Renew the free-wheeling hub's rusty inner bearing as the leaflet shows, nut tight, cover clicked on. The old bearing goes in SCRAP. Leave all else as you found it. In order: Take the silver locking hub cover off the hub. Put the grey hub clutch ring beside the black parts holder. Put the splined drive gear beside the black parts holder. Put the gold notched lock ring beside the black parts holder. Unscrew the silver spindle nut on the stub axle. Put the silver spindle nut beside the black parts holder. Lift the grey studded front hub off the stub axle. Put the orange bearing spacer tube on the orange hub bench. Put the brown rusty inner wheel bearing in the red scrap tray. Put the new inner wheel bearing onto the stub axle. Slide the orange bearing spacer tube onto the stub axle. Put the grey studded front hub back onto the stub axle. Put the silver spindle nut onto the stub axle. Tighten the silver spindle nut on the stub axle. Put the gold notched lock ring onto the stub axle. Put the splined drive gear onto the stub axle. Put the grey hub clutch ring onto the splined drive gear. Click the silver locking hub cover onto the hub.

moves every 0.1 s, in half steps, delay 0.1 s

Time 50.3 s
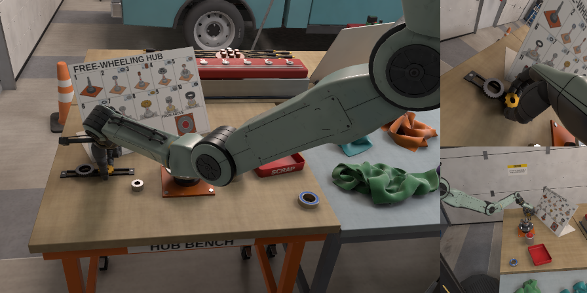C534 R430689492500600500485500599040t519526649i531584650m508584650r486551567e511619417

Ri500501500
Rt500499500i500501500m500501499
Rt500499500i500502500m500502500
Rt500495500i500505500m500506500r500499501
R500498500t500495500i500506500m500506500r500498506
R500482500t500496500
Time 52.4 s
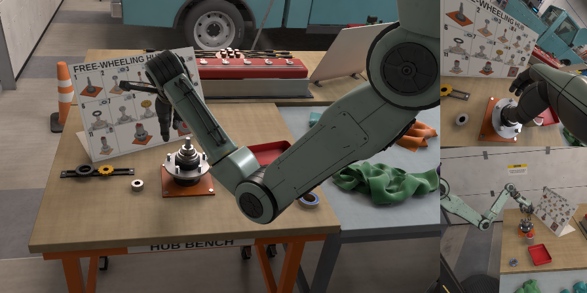C534 R482648489499600501516499599044t519525649i531587650m508588650r487548580e538638409

R546540497
R517568500499502498500m500499500
R502564499t500504500i500496500m500496500
R500536500500502500500t500505500m500495500
R500514500i500496500m500495500
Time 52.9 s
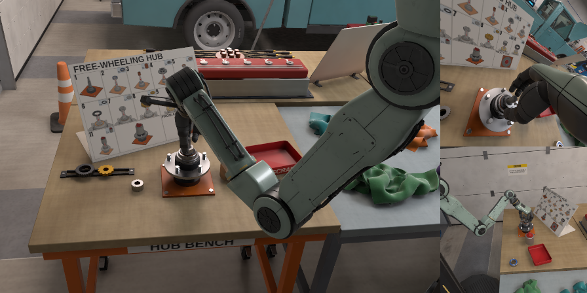C534 R490661489500600500520500598040t520526649i530585650m508585650r487548580e545641405

R500506500500502500500t500504500i500496500m500495500
R500502500500500500500t500504500i500496500m500495500
Rt500504500i500496500m500495500
R500500500500498500500t500504500i500496500m500495500
Rt500499500i500495500m500499500
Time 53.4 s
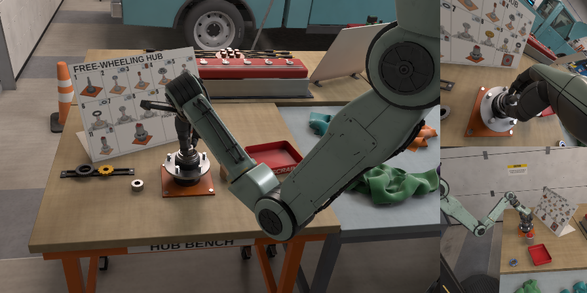C534 R490662489500600500520500598028t520532649i531580650m508579650r487548580e545642405

Rt500502500i500499500m500498499
Rt501516496i499494498m500492497r500500498
R499500498t502527491i498489496m500487494r500500496
R499500498500478500500t502527491i498488496m499486494
R499500498500450500500m499485494r500500496
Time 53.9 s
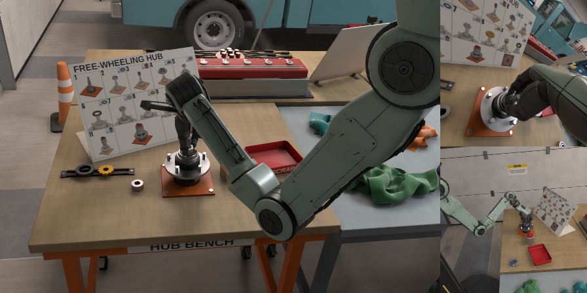C534 R490662489500600500517500598024t520535648i530577649m508579650r487548577e545642405

R500500500500438500500t501526492i499488497m500483494r500500497
R500500500501438502500t499529490i499487496m500482493r500500497
R500500500499438503500t497533487i498486495m500480491r500500497
R500500500498440501500t495534486i498485495m500479490r500501497
R500500500498440501500t493534486m501479490r500501497
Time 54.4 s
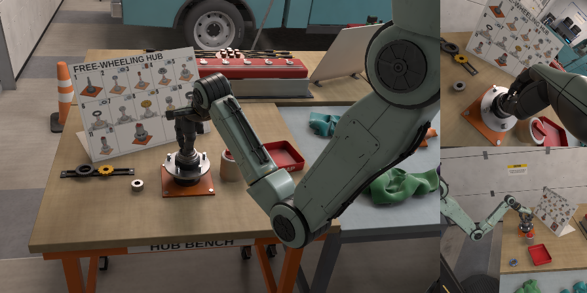C534 R490662489501600501456500590021t528537648i530576649m506578651r487549572e554644403

R501500502499440503500t491533486r500501497
R501500502499438503500r500501497
R501500502498438501500
R503500503498436501500i498489496r500502499
R502500506497432499500
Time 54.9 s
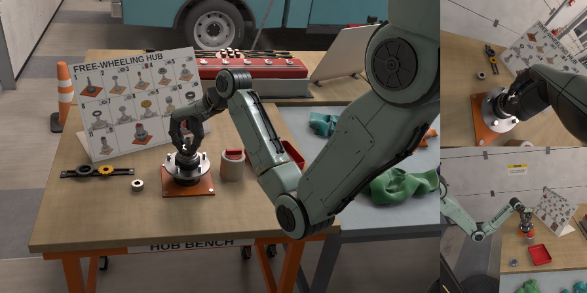C534 R490662488500600501413499550021t521536648i531573649m508579651r487550568e556643409

R502500506497426499500
R502502506497422499500
R500502506497418499500
R498502507497414499500
R498500507499438498500
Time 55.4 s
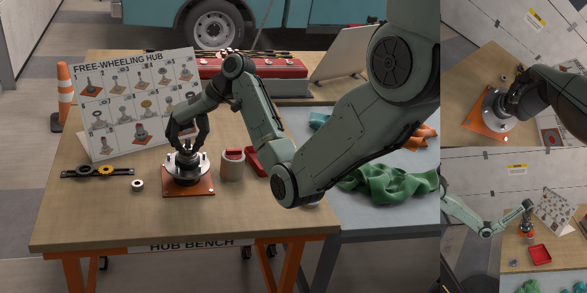C534 R491662488499600501401499484021t521536648i531573649m508579651r487552568e553637422

R498500505499474498500
R495500504t498534486m499477489r500500499
hold
Rt498531488i498491497m499479490
Rt499514496i499496499m499490496
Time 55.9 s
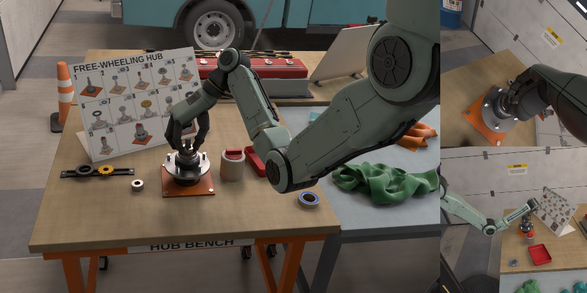C534 R491662488499600500407499464021t520536648i531573649m509579651r487552567e550633429

Rt501500500i500501500m499500500r500500501
R495502504499524498500t500499500m500501500
R495502504499562498500i500501500
R498502501499584498500t499501499i500501499m500503500
R500500500499586498500t500500499i500501500m500503500
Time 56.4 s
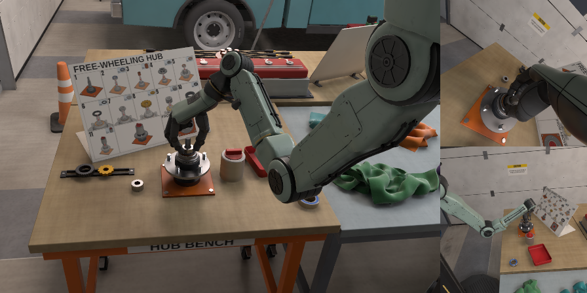C534 R490662489500600500400500494027t520532649i532575649m509580651r487552568e552636425

R501500502502582499500t500496500i500506500m500505500r500499502
R501500502502578499500t500493500i499510501m500505499r500498506
R500500500500572500500i499510500m500503499r500499506
R500500500502568499500t500497500i499505500r500499507
R500500500502564499500t500500501i500500501r500499506
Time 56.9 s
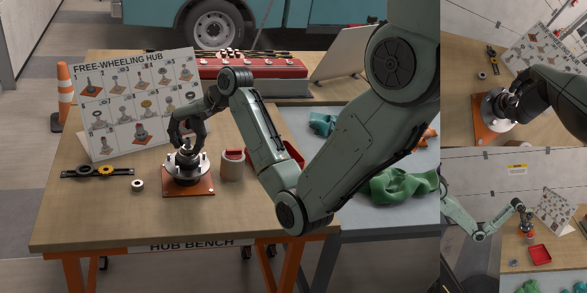C534 R490662489500600499423500563041t520526648i531586649m508586650r487550574e555643409

R499500498502562499500
R499502498499562498500r500499503
R500502500499562498500
R500500500502562499500
R499500498502562499500
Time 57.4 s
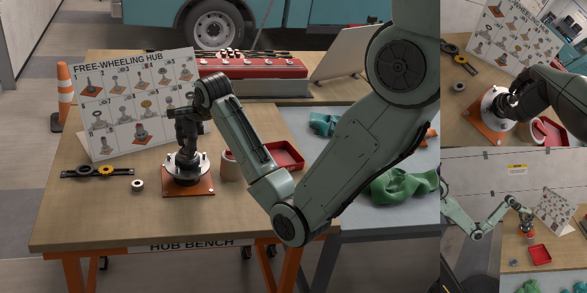C534 R490662489499600500472500596040t520527649i531585650m508586650r487548580e553644403

R499500498499566498500
R498500501499570498500
R498502501499576498500
R500502500499580498500t500502500i500498500m500499500
R500498500499558498500t500505500i500494500m500496500
